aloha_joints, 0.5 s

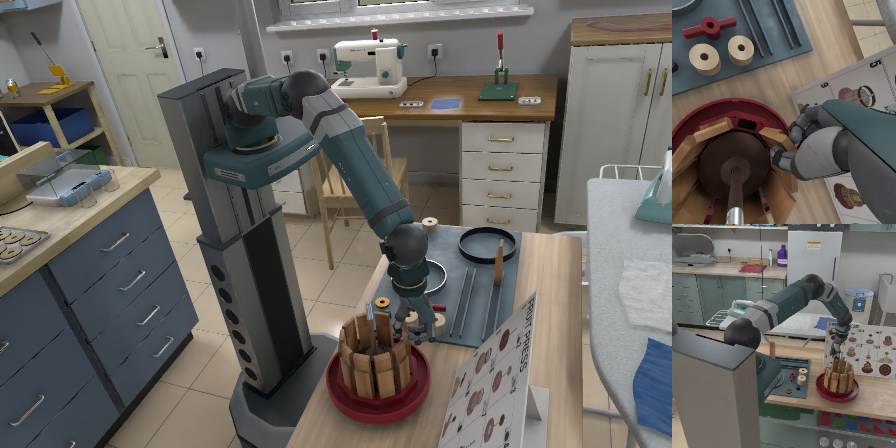R joints 19 68 66 46 -60, 600 -214 942, -45 -39 -80, 60 52 -60, 0, tips 24 57 118, 23 69 92, 5 70 98. Torso joints 821. Base. Camera 1039 -834 1699, -57 63 -53, 79 59 -14
[0.340, 1.192, 1.146, 0.803, -1.054, 0.00, 0.024, 0.057, 0.118, 0.023, 0.069, 0.092, 0.005, 0.070, 0.098, 0.821, 0.000, 0.000, 0.000]

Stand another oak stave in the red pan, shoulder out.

[0.340, 1.221, 1.150, 0.768, -1.054, 0.01, 0.026, 0.064, 0.114, 0.023, 0.068, 0.092, 0.005, 0.069, 0.099, 0.821, 0.000, 0.000, 0.000]
